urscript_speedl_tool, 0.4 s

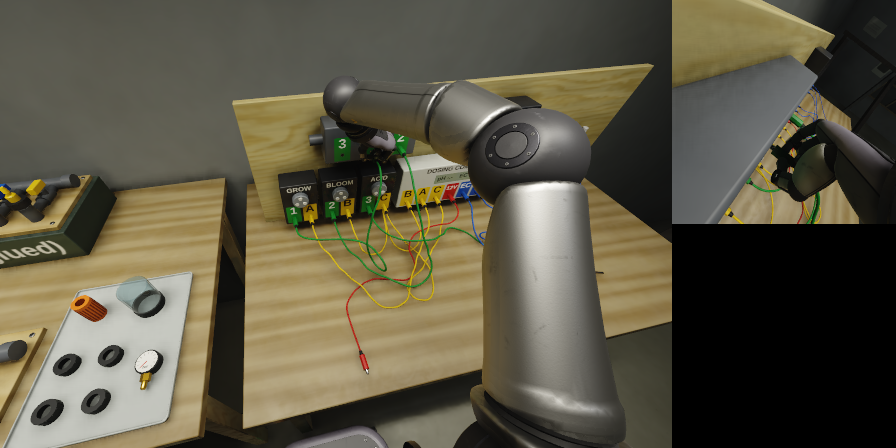R 83 363 530, -13 96 26, 97 7 22, 0, tips 12 33 90, 15 53 92, 5 38 53, -9 36 47. Base. Head -12 48. Camera 603, 0 74 67, 100 0 0

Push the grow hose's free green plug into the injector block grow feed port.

speedl(in_tool([0.022, 0.002, 0.013, 0.00, 0.00, 0.00]), a=5)
rq_move(255)
set_thumb([0.000, 0.000, 0.000])
set_index([0.000, 0.000, 0.000])
set_middle([0.000, 0.000, 0.000])
set_ring([0.000, 0.000, 0.000])
set_base([0.000, 0.000, 0.000])
set_head([0.00, 0.00])
